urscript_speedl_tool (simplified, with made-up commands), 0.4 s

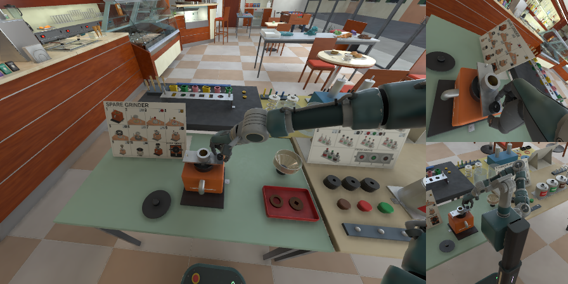R 27 438 347, 1 100 -2, -74 2 67, 21, tips 15 22 124, 15 72 125, 7 43 74, -10 40 65, -21 39 59. Base. Head 6 46. Camera 638, 0 72 69, 100 0 0

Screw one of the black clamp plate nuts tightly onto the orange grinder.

speedl(in_tool([0.000, 0.001, -0.003, -0.02, -0.01, -1.12]), a=5)
rq_move(199)
set_thumb([0.000, 0.000, 0.000])
set_index([0.000, 0.000, 0.000])
set_middle([0.000, 0.000, 0.000])
set_ring([0.000, 0.000, 0.000])
set_little([0.000, 0.000, 0.000])
set_base([0.000, 0.000, 0.000])
set_head([0.00, 0.00])
